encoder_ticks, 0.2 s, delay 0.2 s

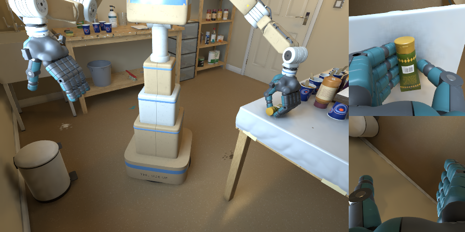R joints 51 13 51 15 -101 -83, 662 -240 207, 0 0 -100, 1 100 0, 156, tips 0 -96 181, 43 93 184, 14 93 184, -14 93 184, -43 93 184. L joints -4 53 64 57 -71 18, 302 672 28, 0 1 -100, -76 -65 0, 42, tips 0 37 180, 43 -31 183, 14 -31 183, -14 -31 183, -43 -31 183. Torso joints 650. Camera 1259 283 524, -84 -12 -54, -16 99 3
2631,2194,2630,2217,901,1101,156,0,-96,181,43,93,184,14,93,184,-14,93,184,-43,93,184,1997,2653,2781,2700,1246,2249,42,0,37,180,43,-31,183,14,-31,183,-14,-31,183,-43,-31,183,650

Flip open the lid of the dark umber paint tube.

2599,2207,2674,2310,879,1340,156,0,-96,181,43,93,184,14,93,184,-14,93,184,-43,93,184,1954,2717,2887,2763,1213,2304,27,0,31,179,43,-27,182,14,-28,183,-14,-28,183,-43,-28,183,650
